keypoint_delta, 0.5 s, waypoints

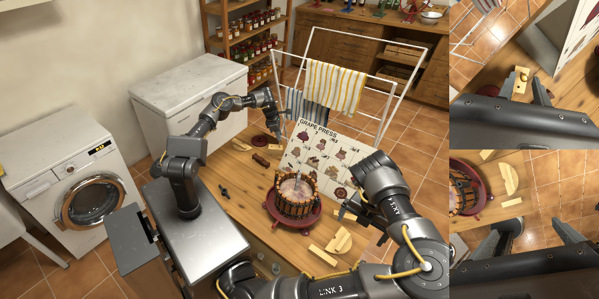R 364 724 401, 0 100 0, 70 0 -71, 110. L 244 910 1074, 33 94 -7, -20 0 -98, 34. Base. Camera 1825, -4 68 73, 100 6 0

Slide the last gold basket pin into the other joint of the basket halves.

R499500500501500500503500502 L501510501498501499499501499 B500500500
